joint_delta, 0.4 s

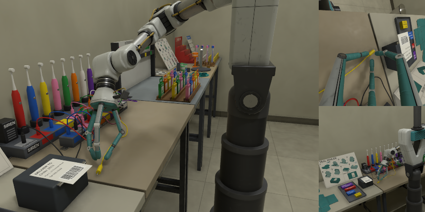R joints 72 36 -108 117 81 -38 32, 391 92 39, -17 59 -79, 73 61 30, 22, tips 0 -17 199, 15 9 200, -15 9 200. Torso joints 433. Base. Camera 45 644 391, 28 -91 -31, -96 -29 -1

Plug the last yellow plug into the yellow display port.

R468475493478448516529501t500500500i500500500m500500500 B500500500
